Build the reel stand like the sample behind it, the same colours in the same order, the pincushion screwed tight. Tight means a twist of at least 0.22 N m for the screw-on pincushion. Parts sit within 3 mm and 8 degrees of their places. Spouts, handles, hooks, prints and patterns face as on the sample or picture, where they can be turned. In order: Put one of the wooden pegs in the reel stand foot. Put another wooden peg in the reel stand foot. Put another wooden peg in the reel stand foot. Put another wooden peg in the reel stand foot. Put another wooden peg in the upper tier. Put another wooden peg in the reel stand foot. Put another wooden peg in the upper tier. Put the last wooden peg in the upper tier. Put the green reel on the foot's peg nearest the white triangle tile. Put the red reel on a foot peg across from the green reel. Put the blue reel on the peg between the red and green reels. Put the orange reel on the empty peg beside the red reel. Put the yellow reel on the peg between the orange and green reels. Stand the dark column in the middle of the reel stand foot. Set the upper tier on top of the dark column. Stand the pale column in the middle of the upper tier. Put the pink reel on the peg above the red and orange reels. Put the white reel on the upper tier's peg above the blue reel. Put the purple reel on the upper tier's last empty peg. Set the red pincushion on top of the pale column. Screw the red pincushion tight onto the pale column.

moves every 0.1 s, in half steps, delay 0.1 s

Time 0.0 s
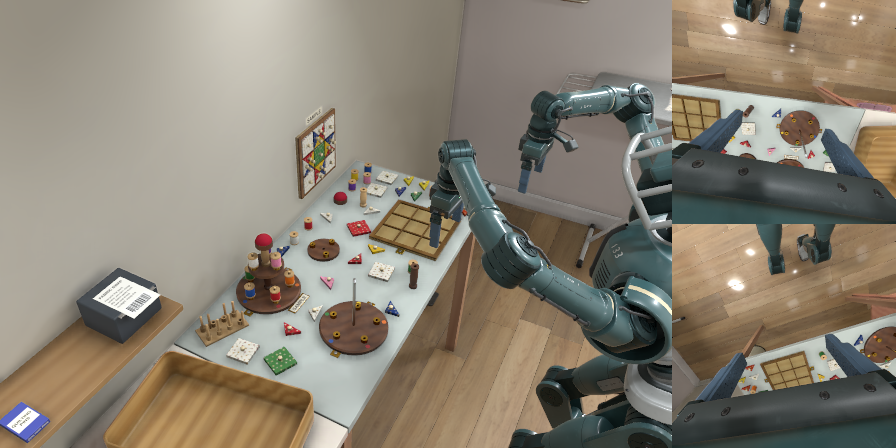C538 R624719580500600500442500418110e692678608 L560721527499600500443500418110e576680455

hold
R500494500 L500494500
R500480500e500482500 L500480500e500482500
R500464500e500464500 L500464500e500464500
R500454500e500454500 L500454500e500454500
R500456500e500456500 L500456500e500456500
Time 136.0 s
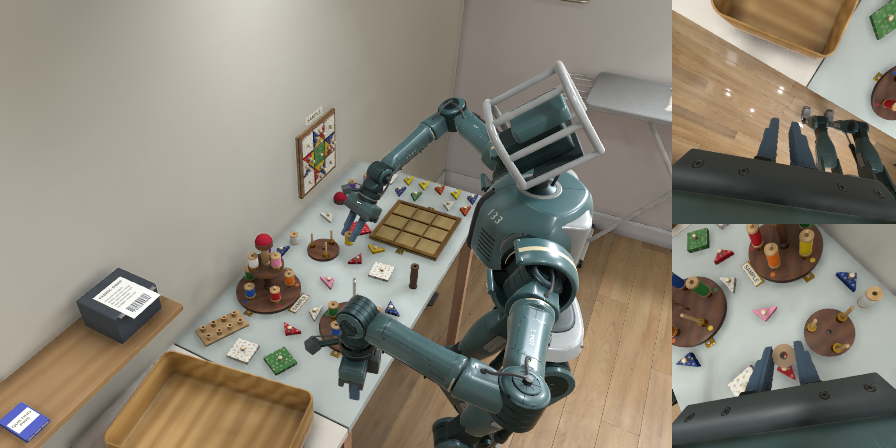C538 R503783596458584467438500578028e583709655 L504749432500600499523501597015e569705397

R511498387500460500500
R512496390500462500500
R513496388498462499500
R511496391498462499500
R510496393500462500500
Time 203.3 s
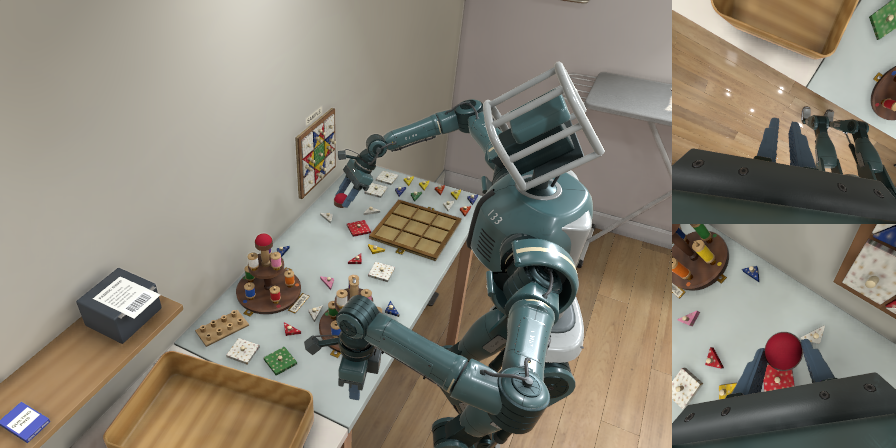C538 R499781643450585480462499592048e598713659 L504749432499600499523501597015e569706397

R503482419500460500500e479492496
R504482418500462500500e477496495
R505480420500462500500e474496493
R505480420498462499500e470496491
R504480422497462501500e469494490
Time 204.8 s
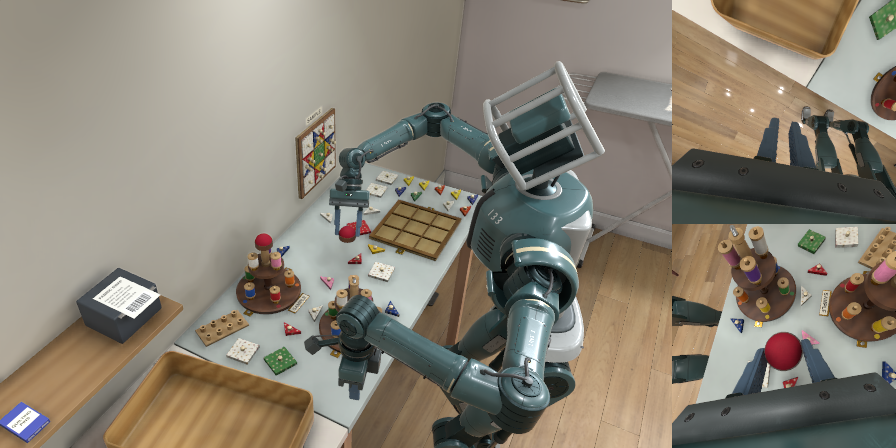C538 R503766577497584446400500507048e566709645 L504749432499600499523501597015e569706397

R504480425499462502500
R504480425499464502500
R506480426500462500500
R505482428500462500500
R506482426500462500500
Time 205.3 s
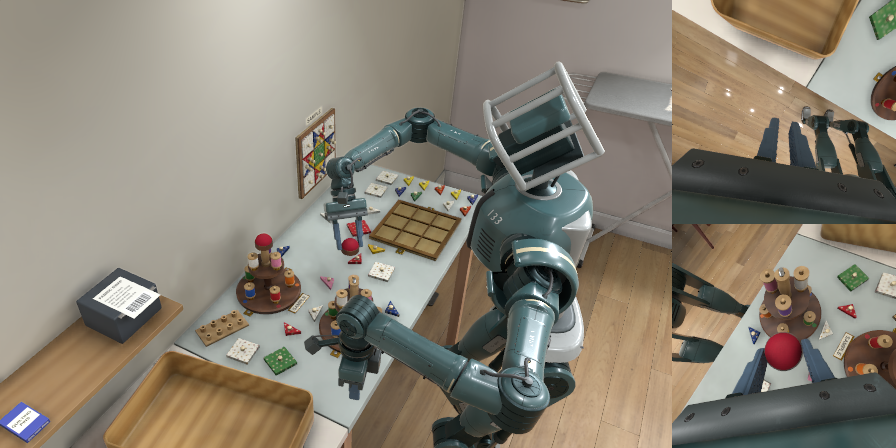C538 R504761559513584448403500475048e554708635 L504749432499600499523501597015e569706397

R506482426500462500500
R506480426500462500500
R505480428500462500500e458490420
R504484429500464500500e465490420
R503490434500466500500
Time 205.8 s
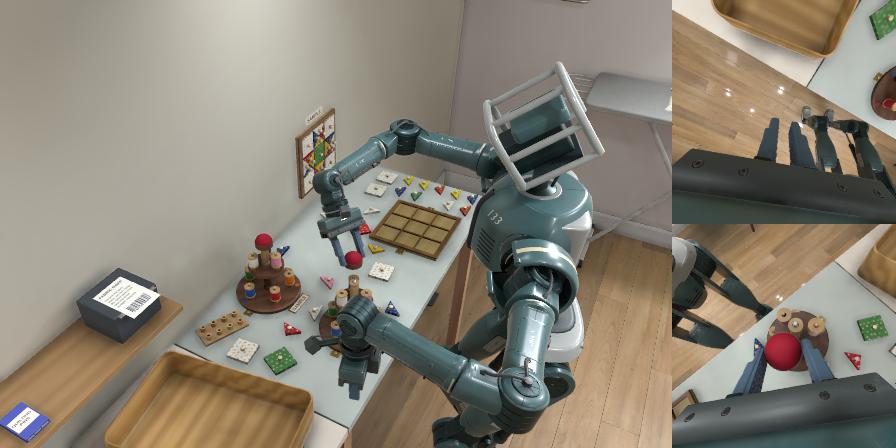C538 R505755538533584457420500440048e540706611 L504749432499600499523501597015e569706397

R503508457500478500500
R502522482499490502500
R499520497
hold
hold
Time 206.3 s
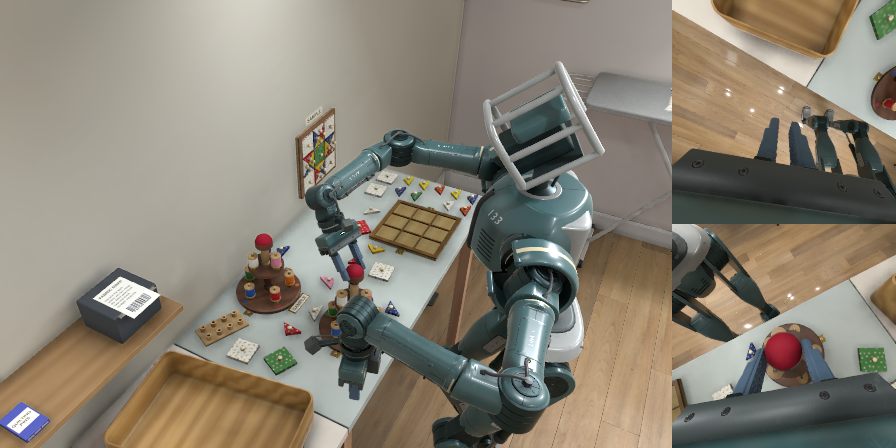C538 R506758530538584462429500429048e538708604 L504749432499600499523501597015e569706397

hold
R502504501501502498504
R502510501
R500514500
R500514500
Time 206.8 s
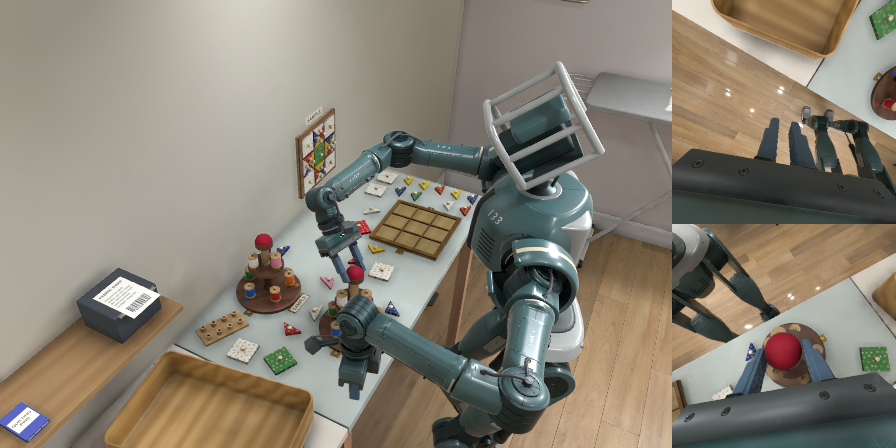C538 R506759530538584462429501430048e538708604 L504749432499600499523501597015e569706397

R500510500
hold
hold
R500500500500500500510
hold
